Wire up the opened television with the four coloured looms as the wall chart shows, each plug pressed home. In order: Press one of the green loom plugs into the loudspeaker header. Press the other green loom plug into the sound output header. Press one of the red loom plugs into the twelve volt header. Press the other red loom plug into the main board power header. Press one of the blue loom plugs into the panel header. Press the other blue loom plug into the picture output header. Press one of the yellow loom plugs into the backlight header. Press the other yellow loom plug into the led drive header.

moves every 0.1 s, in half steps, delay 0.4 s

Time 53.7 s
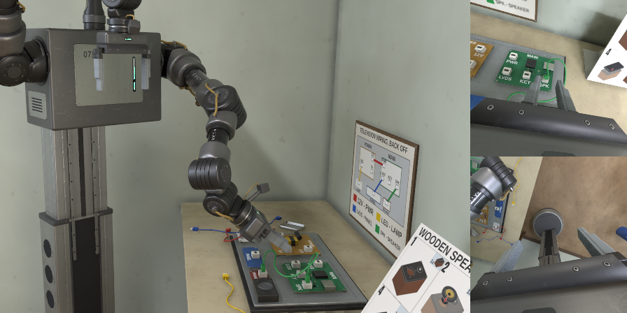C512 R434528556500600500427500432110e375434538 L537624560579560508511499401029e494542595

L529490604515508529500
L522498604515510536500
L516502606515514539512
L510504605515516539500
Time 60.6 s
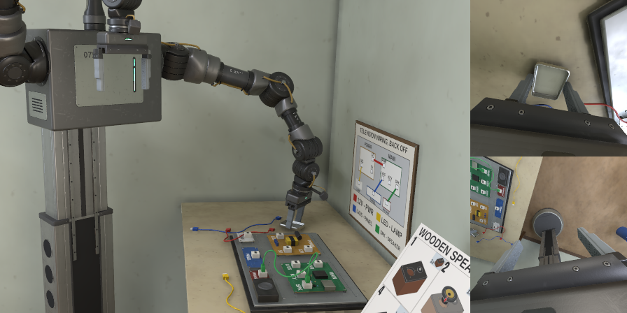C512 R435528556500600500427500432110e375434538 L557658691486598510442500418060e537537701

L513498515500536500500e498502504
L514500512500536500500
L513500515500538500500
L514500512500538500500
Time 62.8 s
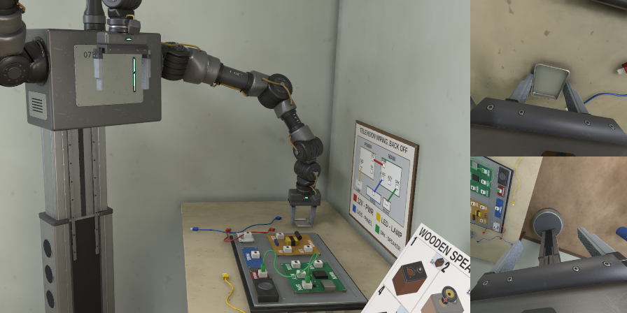C512 R435528556500600500427500432110e375434538 L566659700498599517400500492060e536539703

L497468500
L487454495
L471448491500500500485
L443450481506502501500
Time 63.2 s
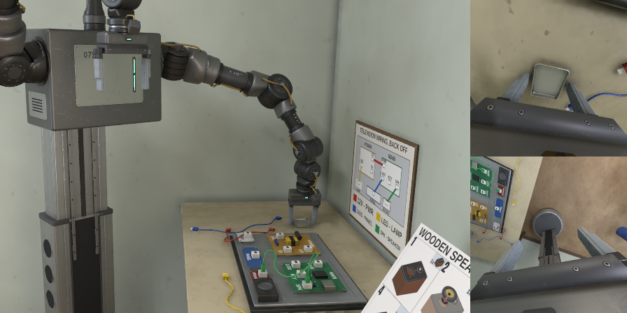C512 R434528556500600500427500432110e375434538 L566659700498599517400500492076e536538703

L416454474513502501472
L401464467519504499500
L398474466523506501484
L397484465523506501500
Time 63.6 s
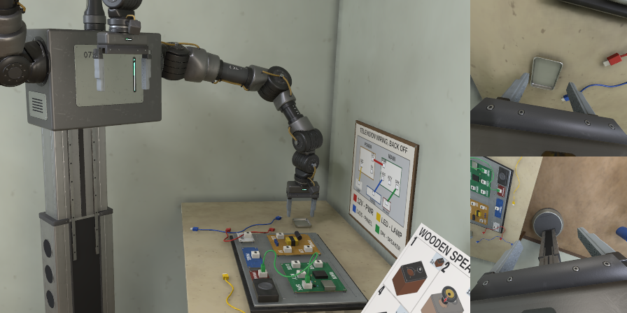C512 R435528556500600500427500432110e375434538 L563650699499599517400500492073e535531709

L397488465523504501500e523522428
L395494466523504501500
L394496467523504501500
L393502465524504503500
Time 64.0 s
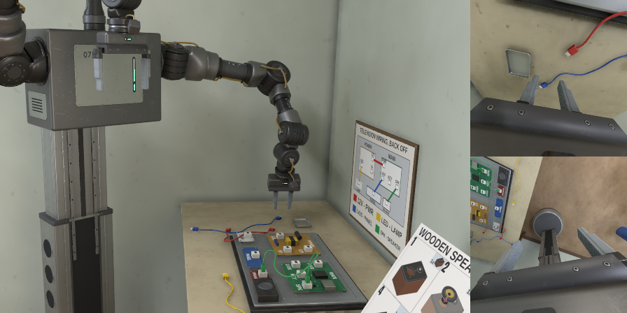C512 R434528557500600500427500432110e375434538 L543642693500596529400501495031e535528710

L397506467524504503500e500554351
L409512471524504503500e492542342
L426514474518504502500e480540367
L449518482511502502500
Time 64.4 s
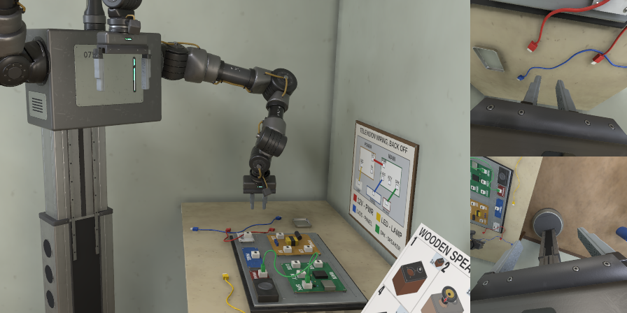C512 R435528556500600500427500432110e375434538 L521640686501590544400502499030e539535693

L468518493
L486512498
hold
hold
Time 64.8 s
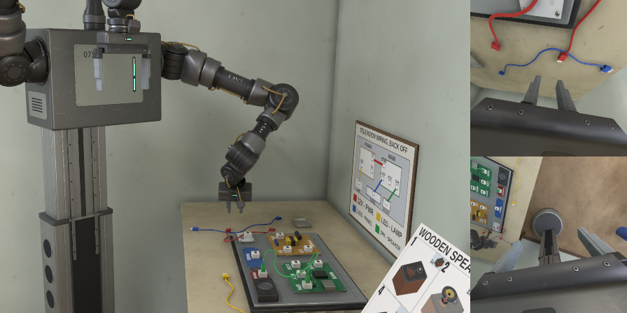C512 R434528556500600500427500432110e375434538 L502643679502582557400500502030e538546663

hold
hold
hold
L498500501503504498493
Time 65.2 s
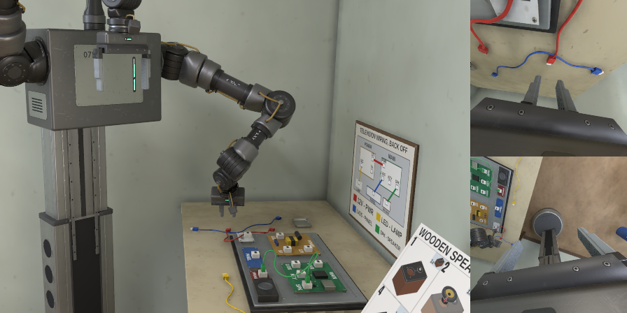C512 R434528557500600500427500432110e375434538 L498645678501581559400500503030e536549658

L500502503508508497500
L501508502515516497500e476522441
L502512499520522498500e463526416
L500520497522524497500e453538416
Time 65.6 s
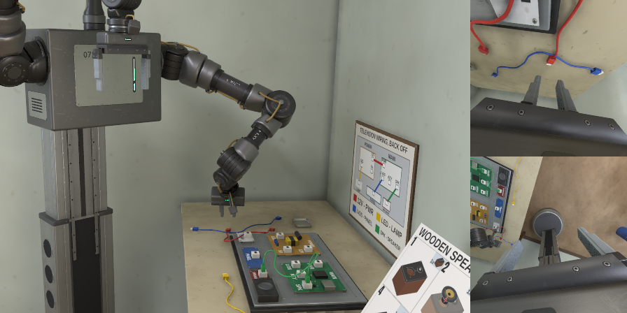C512 R434528556500600500427500432110e375434538 L498645678501581559400500503030e536549658

L500530500522520497500e448544429
L500536503513512498500
L501536502
L501532502500502500500
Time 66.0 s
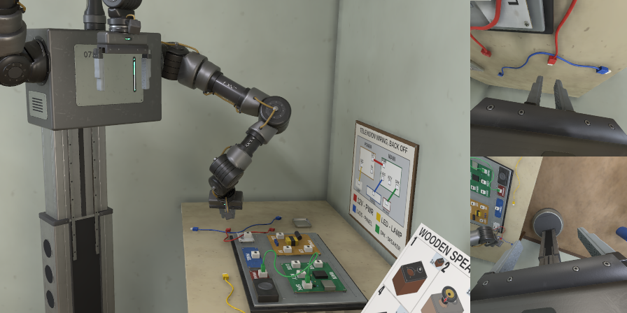C512 R435528557500600500427500432110e375434538 L498646678508576565401501511023e531554647

L501526502
L500518500
L499510498
L499506498
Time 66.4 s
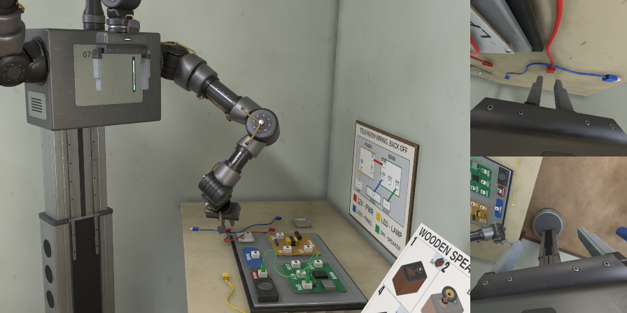C512 R434528556500600500427500432110e375434538 L498654678517567572403500523023e523561638

hold
hold
L500500500500500500477
hold
